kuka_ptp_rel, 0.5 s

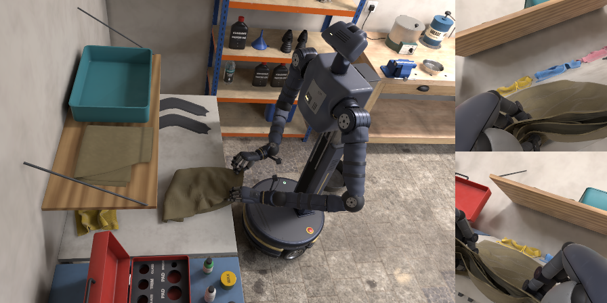R joints 0 9 -57 92 -81 -45 107, 456 59 835, 68 30 -67, 71 -8 69, 1, tips 15 34 125, 22 50 126, 4 50 125, -12 47 122, -27 67 109. L joints 9 48 -49 95 -99 -11 160, 510 172 818, 44 -48 -76, -80 18 -58, 0, tips 20 -52 119, 20 -70 124, 2 -55 129, -13 -58 122, -27 -87 110. Torso joints 765. Base. Camera 1039 1058 2204, -31 -61 -73, -94 32 13

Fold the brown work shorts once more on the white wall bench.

R: GRIP(0.0)
L: PTP_REL {A1 -1.03, A2 0.35, A3 1.07, A4 1.06, A5 1.30, A6 0.37, A7 -1.59}
L: SET_index({index_x 0.6, index_y 1.7, index_z -0.9})
